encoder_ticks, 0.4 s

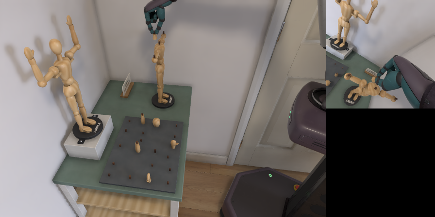R joints 9 36 18 66 3 41 -21, 716 71 391, 4 2 -100, 93 36 4, 0, tips 16 37 124, 17 54 126, 7 44 66, -10 42 59, -22 41 53. Torso joints 680. Camera 218 763 745, 41 -62 -67, -84 -55 -1
2152,2459,2252,2799,2079,2519,1811,0,16,37,124,17,54,126,7,44,66,-10,42,59,-22,41,53,680

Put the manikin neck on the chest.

2203,2469,2268,2797,2099,2524,1757,1,17,43,122,18,48,124,7,44,66,-10,41,60,-21,41,53,680
